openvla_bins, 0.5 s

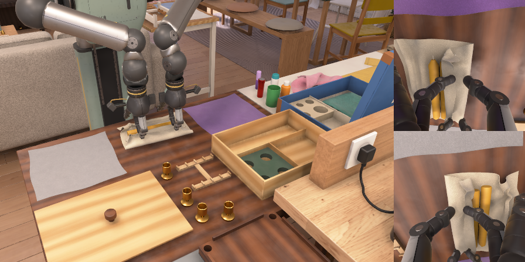R -190 1 1189, -2 81 59, -41 -54 73, 13, tips 0 -17 145, 23 98 133, 0 14 147, -23 102 129. L -77 -26 1233, -3 81 59, 41 55 -73, 12, tips 0 16 145, 23 -103 129, 0 -14 146, -23 -100 131. Base. Camera 1505, 0 -84 -55

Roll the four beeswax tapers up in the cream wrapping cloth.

128 133 131 133 127 130 27 128 128 128 128 127 129 128 128 128 128 128 128 128 133 132 131 127 130 26 128 128 128 128 128 128 128 128 128 128 128 128 128 128 128
